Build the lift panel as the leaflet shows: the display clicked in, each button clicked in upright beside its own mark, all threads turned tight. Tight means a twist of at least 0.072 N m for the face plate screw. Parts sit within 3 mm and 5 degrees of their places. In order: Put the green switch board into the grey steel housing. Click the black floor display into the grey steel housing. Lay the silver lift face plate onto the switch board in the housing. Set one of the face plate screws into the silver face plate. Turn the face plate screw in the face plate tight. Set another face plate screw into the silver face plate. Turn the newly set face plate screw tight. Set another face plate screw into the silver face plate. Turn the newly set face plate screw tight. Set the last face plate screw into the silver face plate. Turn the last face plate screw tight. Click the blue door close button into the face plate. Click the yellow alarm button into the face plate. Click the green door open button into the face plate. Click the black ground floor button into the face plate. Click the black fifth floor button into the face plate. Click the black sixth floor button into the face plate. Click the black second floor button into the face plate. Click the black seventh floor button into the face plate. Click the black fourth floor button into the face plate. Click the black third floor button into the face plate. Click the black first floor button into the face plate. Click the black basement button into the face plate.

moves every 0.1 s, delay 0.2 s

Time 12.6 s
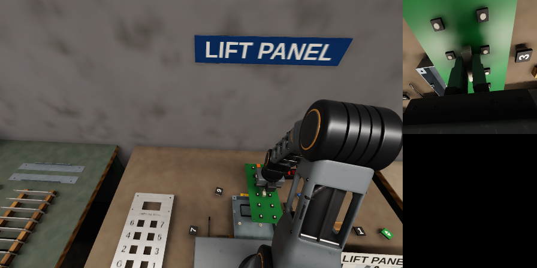C546 R569676334500600500600500493011e557552294

B480500498
B466500498
B455500498
B447500497
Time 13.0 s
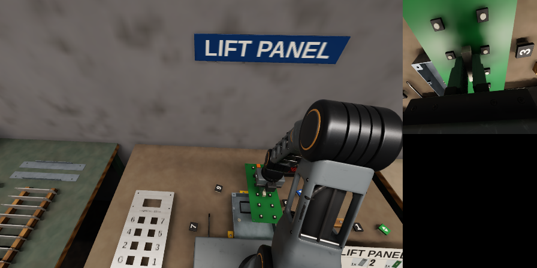C546 R569676334500600500600500493011e557552294

B442500496
B440500495
B441500495
B448500496
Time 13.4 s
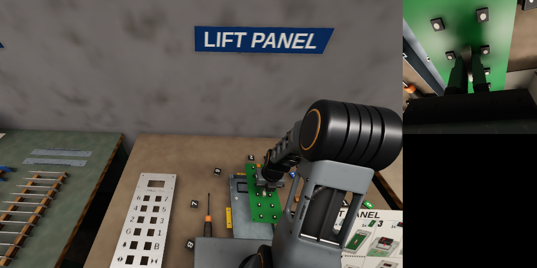C546 R569676334500600500600500493011e557552294

B458500497
B470500498
B483500499
hold
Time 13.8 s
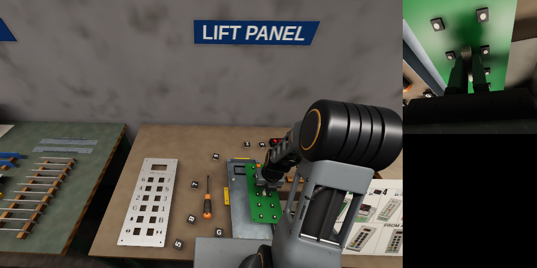C546 R569676334500600500600500493011e557552294

hold
hold
hold
hold
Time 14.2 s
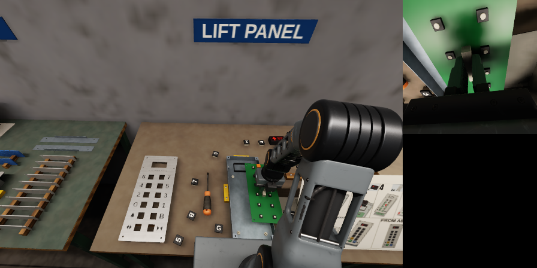C546 R569676334500600500600500493011e557552294

hold
R493501496
R484502492500499500500
R472505487500498500500
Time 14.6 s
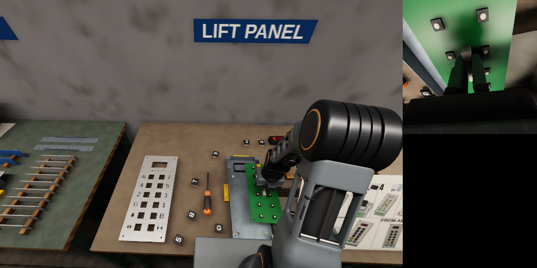C546 R567676334500600500600500493011e557552294

R465506483
R470505485500499500500
R480503489
R491502495500499501500
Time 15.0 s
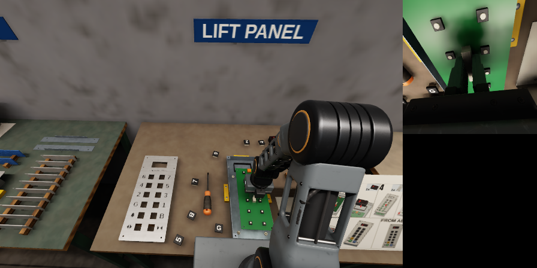C546 R555678328501600500600499495011e551551293

hold
hold
R500499500
R500501500
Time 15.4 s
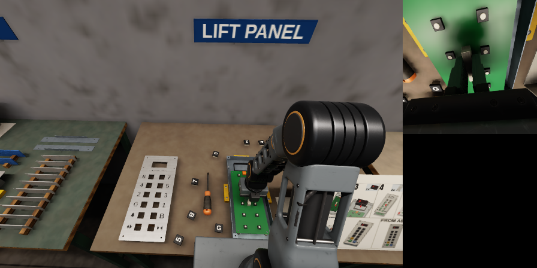C546 R553679326500600500600500496011e550551293

R503509502
R506517504
R506518503
R503514502
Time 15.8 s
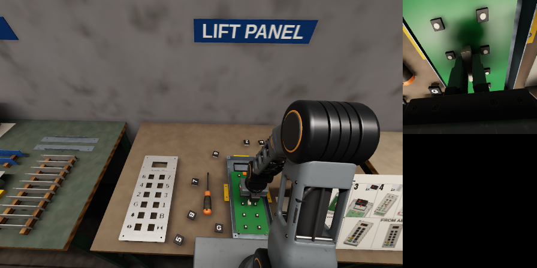C546 R554683327500600500600500496011e551553297

R501511501
R500510500
R500507500
R500504500
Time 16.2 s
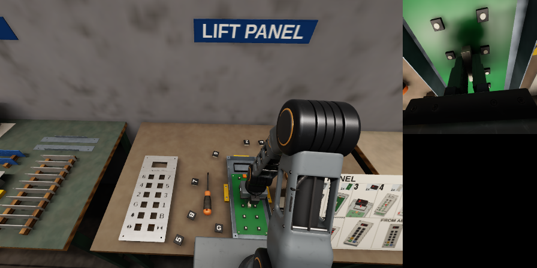C546 R555689328500600500600500496011e552557303

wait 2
R500501500500500500515
R500500500
hold
R500499500
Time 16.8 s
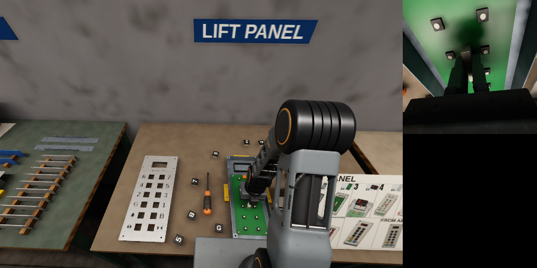C546 R555689328500600500600500496011e552558304

hold
hold
hold
hold
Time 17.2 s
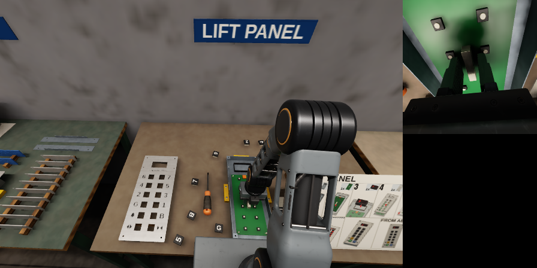C546 R555689328500600500600500496026e552557304

R500489500
R502479501
R508475509
R516477520500500500540
R526484534499500500540
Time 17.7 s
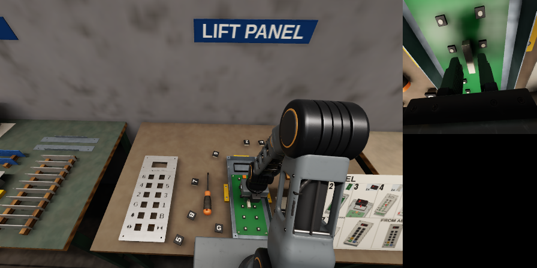C546 R556682329500600500600500496026e552553297

R534491544499500500540
R538495549500500500540
R539495548500500500540
R539494548500500499540
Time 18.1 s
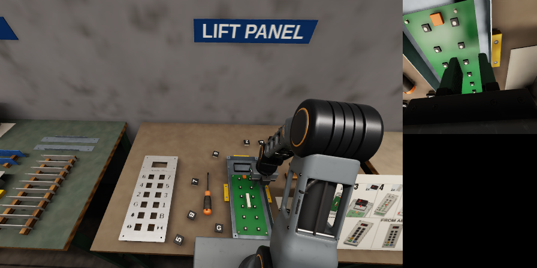C546 R570677347499600500600501496038e558556301

R539494549501500499540
R538495549501500500538
R536495546
R528497536
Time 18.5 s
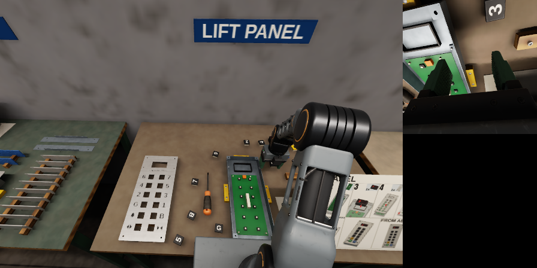C546 R587674368499600500600501496074e566566310

R519498524
R509499512
hold
R500500501
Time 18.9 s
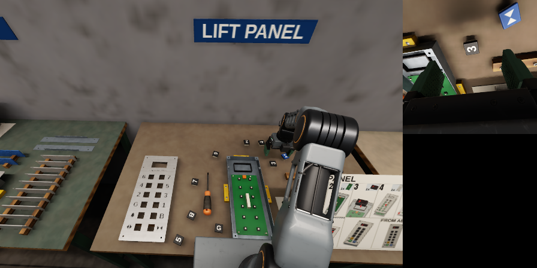C546 R596673379499600500600501496094e570574315

hold
B501500499
B510500499
B524500497
B536500496
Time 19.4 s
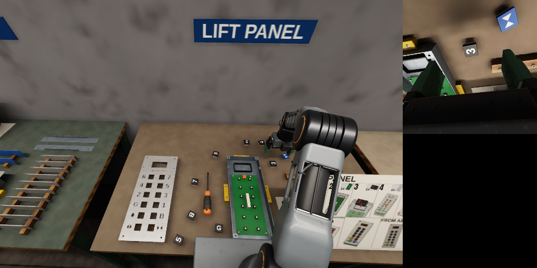C546 R596673379499600500600501496094e570574317

B539500496
B532500497
B517500498
hold
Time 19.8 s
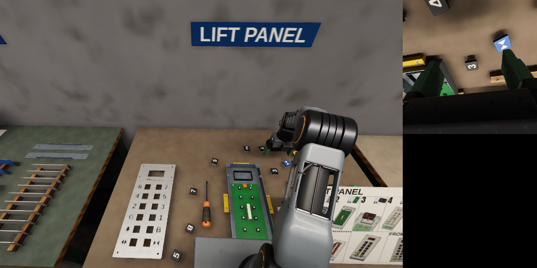C546 R596674379499600500600501496094e570574316

hold
hold
hold
hold
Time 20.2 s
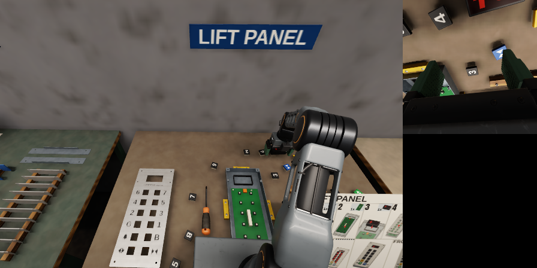C546 R596673379500600500600500496094e570574315

hold
hold
R506501508500499500500
R514503518
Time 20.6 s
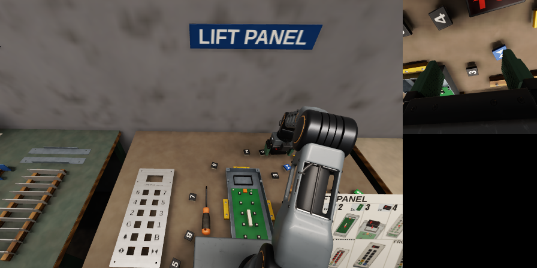C546 R596673379500600500600500496094e570574315

R525505530500498500500
R531506538500497500500
R527506533500497500500
R518504523500498500500
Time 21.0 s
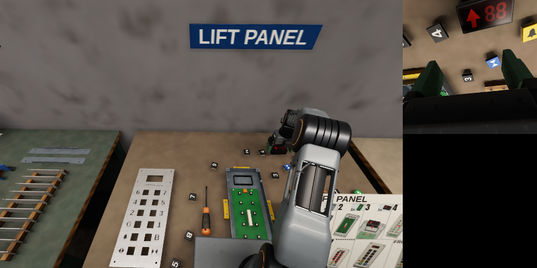C546 R604675389499600500600501498094e575587322

R508501511
hold
hold
R500500500
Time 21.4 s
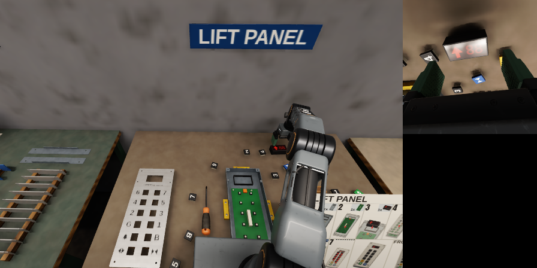C546 R610676397499600499600501501094e577597325

R500502500
R498508501501499500500
R496516501
R495521501
